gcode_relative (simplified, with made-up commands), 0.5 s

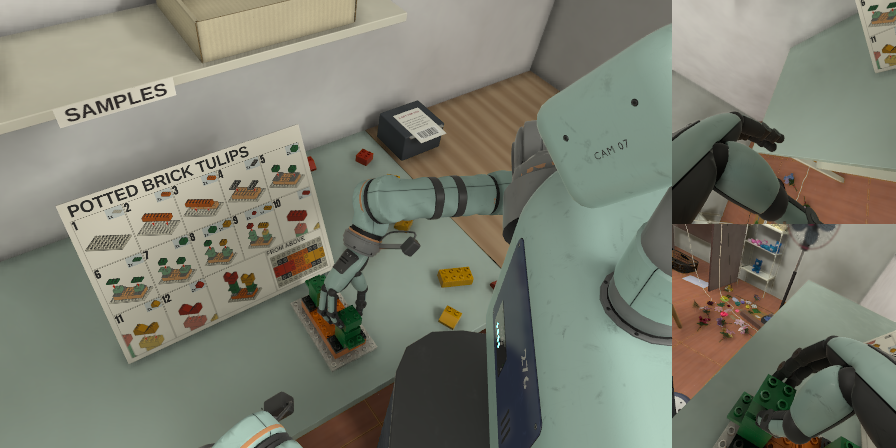R 248 -222 861, -24 31 -92, 78 63 1, 26, tips 13 20 104, 21 58 105, 6 59 105. L 386 123 1014, 0 0 -100, -100 0 0, 81, tips 13 10 103, 18 -89 104, 3 -90 105. Base. Camera 226 253 1630, 7 -66 -75, -99 -16 4

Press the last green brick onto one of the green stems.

T1 G91 G1 X0.4 Y0.3 Z-5.5 A0.0 B0.0 C0.0 S11.2
